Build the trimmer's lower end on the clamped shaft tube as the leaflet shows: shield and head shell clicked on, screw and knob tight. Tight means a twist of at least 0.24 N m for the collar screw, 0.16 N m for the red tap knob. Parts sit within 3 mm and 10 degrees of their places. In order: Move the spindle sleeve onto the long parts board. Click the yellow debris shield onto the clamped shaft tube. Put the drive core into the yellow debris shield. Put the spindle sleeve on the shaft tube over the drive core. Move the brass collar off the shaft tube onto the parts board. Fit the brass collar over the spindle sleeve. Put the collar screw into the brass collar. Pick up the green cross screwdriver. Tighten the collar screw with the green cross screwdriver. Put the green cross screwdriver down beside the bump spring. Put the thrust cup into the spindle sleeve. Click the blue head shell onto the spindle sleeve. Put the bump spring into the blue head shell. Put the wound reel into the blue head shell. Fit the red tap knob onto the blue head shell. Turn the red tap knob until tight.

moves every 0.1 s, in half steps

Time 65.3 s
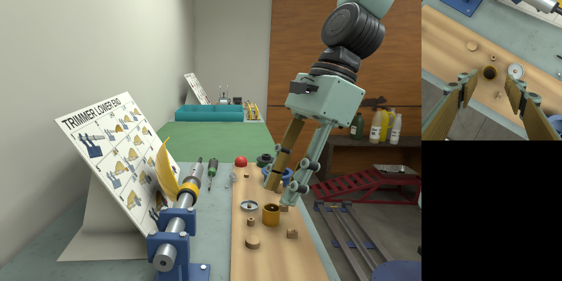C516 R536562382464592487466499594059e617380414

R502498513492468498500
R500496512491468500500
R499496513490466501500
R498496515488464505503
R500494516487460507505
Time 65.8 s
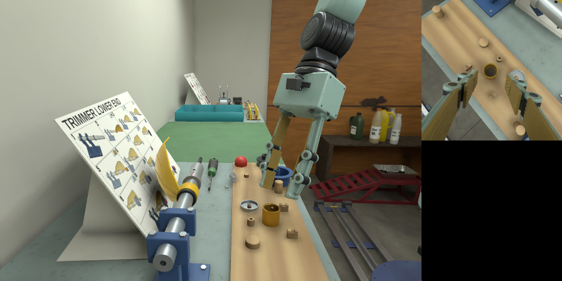C516 R536561385469590469437505577064e613379426

R498494520485454510500
R497496521484450512500
R494502519482450515500
R492512514480452519500
R490520501482462515500
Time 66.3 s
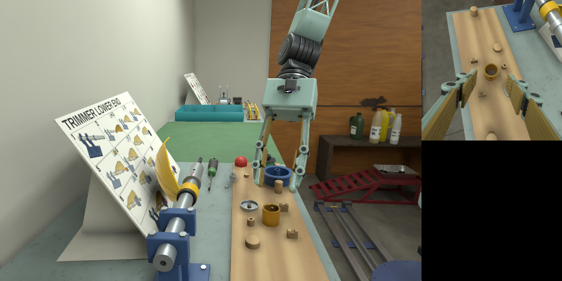C516 R534561389476581447410502544064e603385442

R493522492487476511503
R497514489494488506500
hold
hold
hold
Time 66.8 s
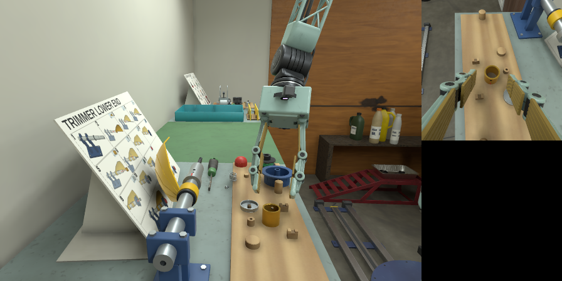C516 R533564388478577440406500534067e598390445

R500502500
hold
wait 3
R501500498
hold
hold
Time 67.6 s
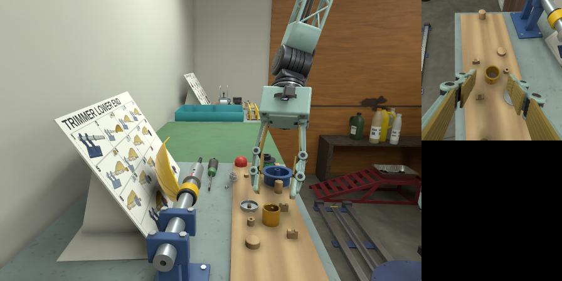C516 R534564388478577440406500534067e598390445

hold
R497512489
R491524479
R489532471500502500500
R489530471499502502492
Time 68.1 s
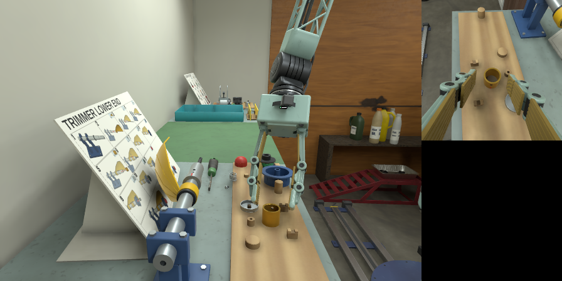C516 R532569383478577440406500534067e595394441

R490528474
R492526482500500500484
R495516488
R498508492
hold
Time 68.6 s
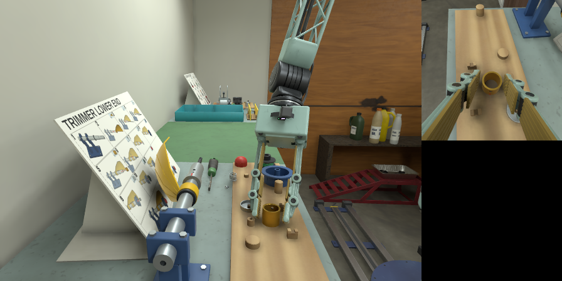C516 R530574379478577440406500534051e591399438

hold
hold
R500500500500500500475
hold
hold
hold
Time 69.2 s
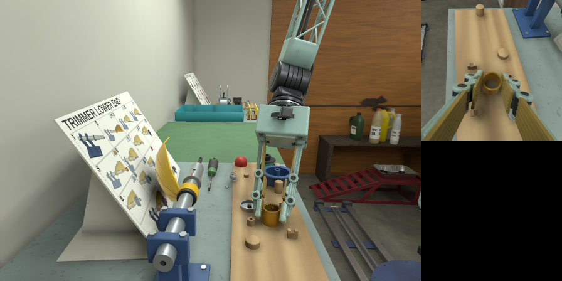C516 R530574379478577440406500534038e591399437

hold
hold
hold
hold
R499486513498508492500
R498472529495516484500
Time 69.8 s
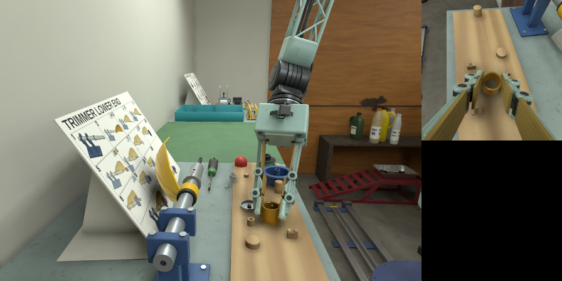C516 R530572381478577440408504538037e592398438

R493468537495524476500
R483474539493532468500
R479480537493534464500
R479484534493536464500
R478488531492538466500
